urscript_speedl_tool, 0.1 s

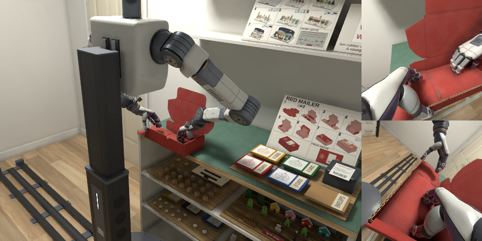R 50 713 1337, 0 100 1, -72 0 70, 67, tips 16 6 124, 21 91 125, 4 85 125, -12 86 122, -28 88 109. L -133 675 1451, 36 86 -35, -69 0 -72, 84, tips 14 3 125, 21 -96 126, 4 -96 126, -12 -97 122, -28 -97 106. Base. Camera 1590, 1 40 92, 100 -4 0

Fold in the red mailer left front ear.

speedl(in_tool([0.000, 0.000, 0.000, 0.00, 0.00, 0.00]), a=5) # right
rq_move(116) # right
set_thumb([0.000, 0.050, -0.010]) # right
set_index([0.000, -0.033, 0.000]) # right
set_middle([0.000, -0.010, 0.000]) # right
set_ring([0.000, 0.000, 0.000]) # right
set_little([0.000, 0.000, 0.000]) # right
speedl(in_tool([0.026, -0.121, 0.042, 0.00, 0.00, 0.00]), a=5) # left
rq_move(34) # left
set_thumb([0.000, 0.000, 0.000]) # left
set_index([0.000, 0.000, 0.000]) # left
set_middle([0.000, 0.000, 0.000]) # left
set_ring([0.000, 0.000, 0.000]) # left
set_little([0.000, 0.000, 0.000]) # left
set_base([0.000, 0.000, 0.00])
